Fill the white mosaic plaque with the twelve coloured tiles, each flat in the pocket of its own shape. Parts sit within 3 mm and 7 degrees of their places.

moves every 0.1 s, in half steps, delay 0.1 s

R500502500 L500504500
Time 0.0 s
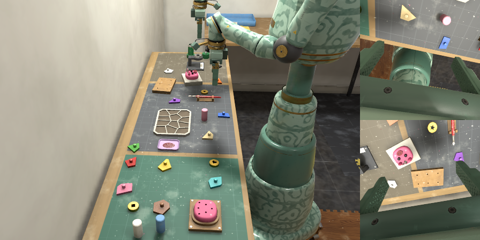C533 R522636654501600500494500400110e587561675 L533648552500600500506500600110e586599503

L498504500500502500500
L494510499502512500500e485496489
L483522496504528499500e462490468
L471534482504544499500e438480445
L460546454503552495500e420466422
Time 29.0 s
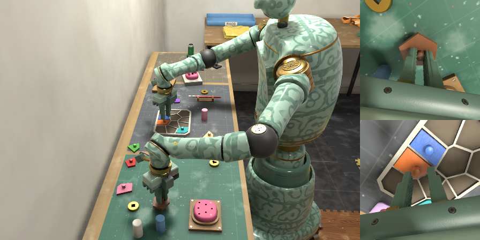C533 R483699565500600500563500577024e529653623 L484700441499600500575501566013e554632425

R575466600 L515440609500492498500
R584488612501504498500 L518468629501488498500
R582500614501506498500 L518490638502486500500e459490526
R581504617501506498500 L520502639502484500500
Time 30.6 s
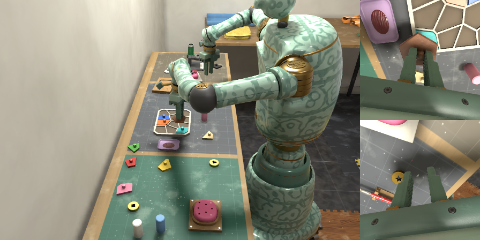C533 R538692663500600500577500564024e603614691 L498689550500600499538501592013e515628484

R542502630500506500500 L517512634502484501500
R539500635500508500500e544456488 L516530622502486501500
R538502635500508500500 L513546600502488501500
R533504634500506500500 L507550564502490501500
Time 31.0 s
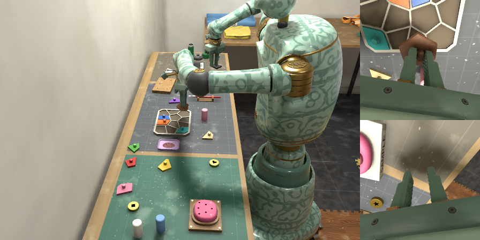C533 R546692691500600500580500560024e612605689 L502693576500600499527501596013e517631509

R531508632502506500500 L503542530
R526520621 L500526508502498500500
R522532604502504500500 L499512502
R512538569
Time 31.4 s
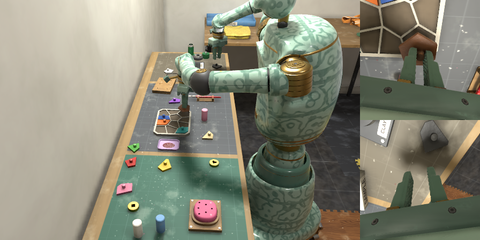C533 R553694717500600500582500557024e610609690 L503700583500600500524500597013e519634513

R504536536 L500504500
R503526512
hold
R500504500500500500500
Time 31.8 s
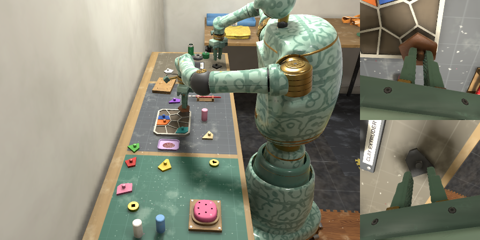C533 R554700725500600500583500556024e608612690 L503700583500600500524500597013e519634513

hold
hold
hold
hold
hold
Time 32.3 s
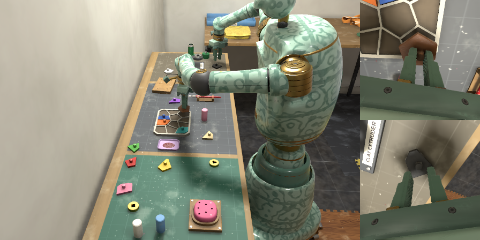C533 R554700725500600500583500556024e607612690 L503700583500600500524500597013e519635513

R498518500 L500512500
R496534501 L500522500500498500500
R498542500 L500530500
R500538500 L500528500
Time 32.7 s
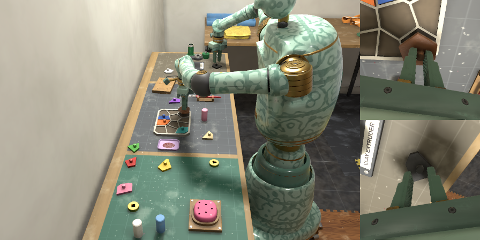C533 R553706725500600500583500556024e605615691 L503704583500600500523500597013e519637514

R500526500 L500524500
R500516500 L500518500
L500512500
hold
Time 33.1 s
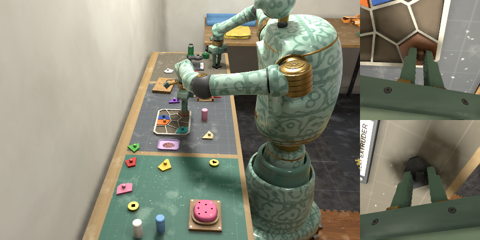C533 R553709725500600500583500556024e604617691 L503708583500600500523500597013e520639514

L500504498
hold
hold
R500502498500500500475 L500504500500500500512
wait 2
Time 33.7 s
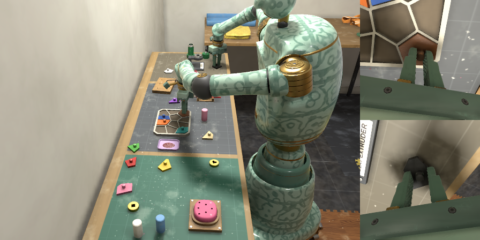C533 R553709725500600500583500556013e604617691 L503708583500600500523500597025e520639514

hold
R502492500 L501492498
R500476500 L501476494
R496450493 L497454478
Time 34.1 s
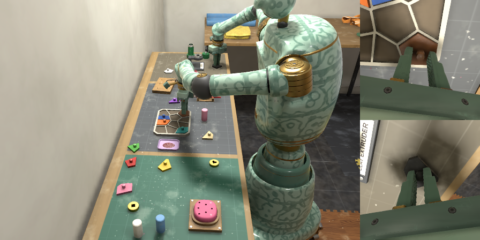C533 R553707725500600500583500556012e605616691 L503706583500600500523500597025e519638513

R492422483500502500500 L491432453500502500500
R483404463500504500500 L483432420500508500500
R471402439500506500500 L479452390500512500500e483468391
R458424415500508500500 L474478371500516500500
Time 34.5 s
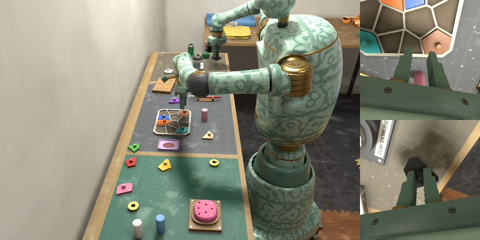C533 R549689718500600501584500554012e610607689 L499693568499600500528500596025e515630497

R447458397500512500500e500498500 L472494363498520499500
R441486386498516500500e481514505 L472502363498522499500
R438498383498516500500e467530508 L472504363498522499500
R437504379498518499500 L472504361500522500500
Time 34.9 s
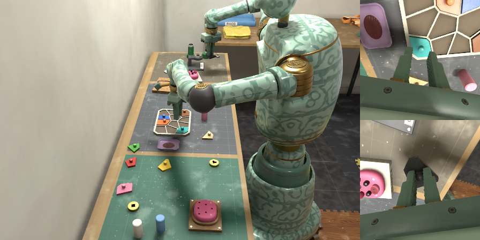C533 R537683696500600501589500545012e607610690 L494692540500600500542500591025e518631472

R437502379500518500500 L474502360500522500500
R439502381500518500500 L474504360498520500500
R437502381499518502500 L472506363498520500500
R438504383499520502500 L474516371498520499500
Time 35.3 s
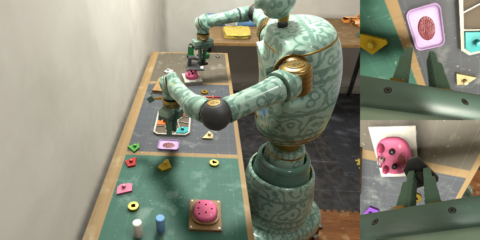C533 R524683670500600500594500534012e593626691 L488692511499600500555500583025e528632450

R438504383500520500500 L477528384498520499500
R437502381500518500500 L484538411498516500500
R435502382500518500500 L490538447500512500500
R437502381498520500500 L494528475
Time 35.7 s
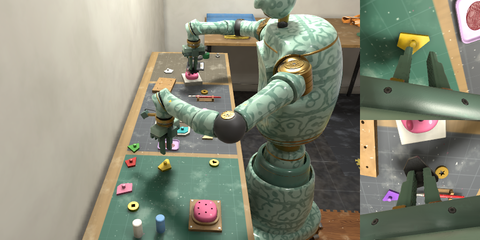C533 R511683646501600501598499521012e571641683 L484698492500600500565500576025e535635441

R437502381498520500500 L498516492
R437502379499518502500 L500508498
R439502381499518502500
R437502379499518502500
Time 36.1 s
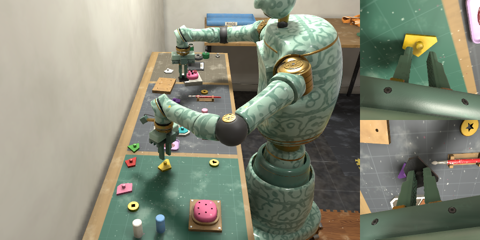C533 R498683620501600501600499508012e550644668 L484700491500600500565500576025e535636441

R438502383498518500500
R440512383498518500500
R440526385499518502500e436508394
R448548399499516502500e455522395
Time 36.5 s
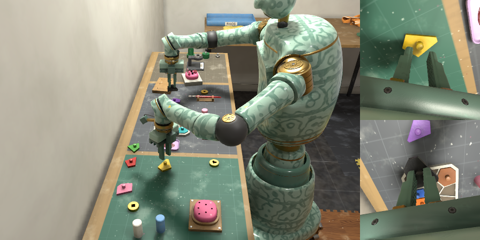C533 R485685596501600501600499496012e534645647 L484700491500600500565500576025e535636441

R459570421498514500500e476532413
R474574449498510500500e492532438
R486562476499506502500
R495538495
